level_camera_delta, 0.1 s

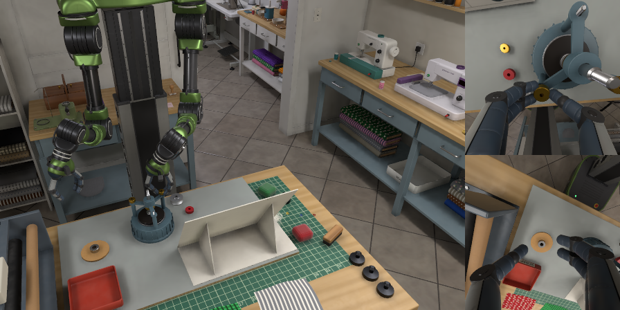R -596 886 1096, 0 100 1, 60 -1 80, 45, tips 0 -32 145, 12 30 146, -12 30 146. L -286 967 1210, 1 100 1, -98 1 -21, 16, tips 0 18 145, 12 -15 146, -12 -16 146. Base. Camera 1971, 0 55 83, 100 0 0

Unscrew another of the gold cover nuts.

R500500500500500500501t500500500i500500500m500500500 L500500500499433501485t500490496i500507498m500508497 B500500500
